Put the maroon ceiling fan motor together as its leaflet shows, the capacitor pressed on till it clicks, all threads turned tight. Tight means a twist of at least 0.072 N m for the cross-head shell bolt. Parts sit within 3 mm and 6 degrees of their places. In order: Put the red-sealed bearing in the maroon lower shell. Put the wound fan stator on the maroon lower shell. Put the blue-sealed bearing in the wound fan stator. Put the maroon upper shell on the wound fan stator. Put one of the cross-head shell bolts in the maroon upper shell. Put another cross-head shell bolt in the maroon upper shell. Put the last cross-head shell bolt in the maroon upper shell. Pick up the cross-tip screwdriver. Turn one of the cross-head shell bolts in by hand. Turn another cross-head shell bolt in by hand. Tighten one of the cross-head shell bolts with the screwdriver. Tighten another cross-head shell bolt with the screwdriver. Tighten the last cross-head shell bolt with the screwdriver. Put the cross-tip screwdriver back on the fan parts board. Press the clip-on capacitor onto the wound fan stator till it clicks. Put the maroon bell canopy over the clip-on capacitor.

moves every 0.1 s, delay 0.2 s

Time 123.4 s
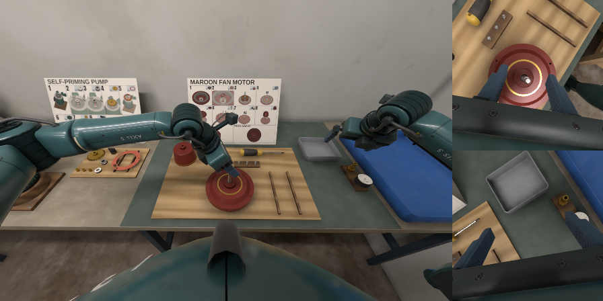C545 R601589344517587547594500465110e627559255 L506590325545588517536500407058e408544299 E500545

L516495550499484501500
L516504549500484501500
L512523538500488500500
L507541525501492500500
L503552514501495500500
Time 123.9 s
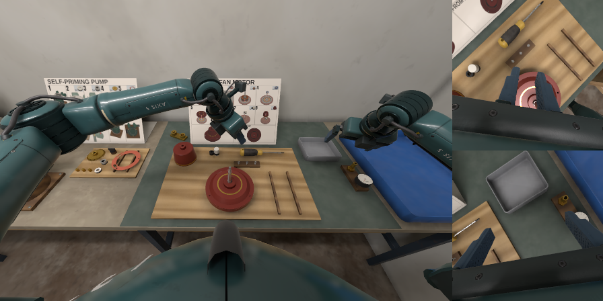C545 R601588344518587547594500465110e627559255 L513585348538589526558499419026e424543305 E500545

L502554509501497500500
L502555506
L501551505501499500500
L501532503
L500511501500499500500
